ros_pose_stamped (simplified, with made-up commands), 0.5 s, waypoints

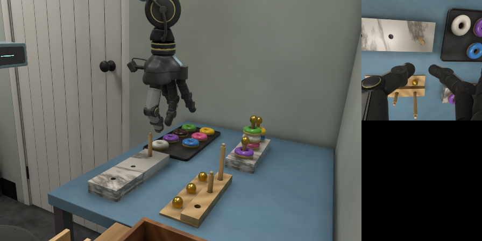R 757 67 143, 1 9 -100, 18 98 9, 25, tips 0 -25 175, 30 116 164, 0 23 178, -30 116 164. Camera 1001 -638 367, -26 92 -28, 96 28 5
pose: {position: {x: 0.7566, y: 0.0672, z: 0.1429}, orientation: {x: 0.089, y: 0.995, z: 0.047, w: 0.000}}
gripper: {position: 0.0247}
thumb: {thumb_x: 0.0000, thumb_y: -0.0249, thumb_z: 0.1752}
index: {index_x: 0.0303, index_y: 0.1161, index_z: 0.1644}
middle: {middle_x: 0.0000, middle_y: 0.0232, middle_z: 0.1778}
ring: {ring_x: -0.0303, ring_y: 0.1161, ring_z: 0.1644}

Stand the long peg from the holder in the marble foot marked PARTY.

pose: {position: {x: 0.9210, y: 0.0304, z: 0.1531}, orientation: {x: 0.088, y: 0.995, z: 0.041, w: 0.003}}
gripper: {position: 0.0251}
thumb: {thumb_x: 0.0000, thumb_y: -0.0253, thumb_z: 0.1752}
index: {index_x: 0.0303, index_y: 0.1234, index_z: 0.1578}
middle: {middle_x: 0.0000, middle_y: 0.0229, middle_z: 0.1778}
ring: {ring_x: -0.0303, ring_y: 0.1230, ring_z: 0.1581}
